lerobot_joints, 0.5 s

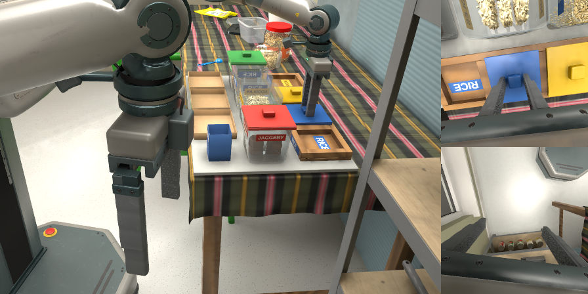R joints 117 65 -103 103 -77 98 -143, 547 -442 245, 0 0 -100, 0 100 0, 128. L joints 94 31 -106 59 -80 80 -138, 767 316 66, 0 0 -100, -27 96 0, 40. Torso joints 597. Base. Camera 682 -825 607, -12 84 -52, 98 17 4
{"right_j1.pos": 116.8, "right_j2.pos": 65.4, "right_j3.pos": -103.2, "right_j4.pos": 102.7, "right_j5.pos": -76.8, "right_j6.pos": 98.4, "right_j7.pos": -143.0, "right_grip.pos": 100, "left_j1.pos": 94.4, "left_j2.pos": 31.4, "left_j3.pos": -106.4, "left_j4.pos": 59.5, "left_j5.pos": -79.6, "left_j6.pos": 79.8, "left_j7.pos": -137.8, "left_grip.pos": 31, "t1.pos": 596.7, "forward.pos": 0.0, "left.pos": 0.0, "turn_left.pos": 0.0}

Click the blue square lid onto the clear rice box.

{"right_j1.pos": 116.8, "right_j2.pos": 65.4, "right_j3.pos": -103.2, "right_j4.pos": 102.7, "right_j5.pos": -76.8, "right_j6.pos": 98.4, "right_j7.pos": -143.0, "right_grip.pos": 100, "left_j1.pos": 94.2, "left_j2.pos": 31.3, "left_j3.pos": -106.5, "left_j4.pos": 59.3, "left_j5.pos": -79.7, "left_j6.pos": 79.7, "left_j7.pos": -137.9, "left_grip.pos": 28, "t1.pos": 596.8, "forward.pos": 0.0, "left.pos": 0.0, "turn_left.pos": 0.0}
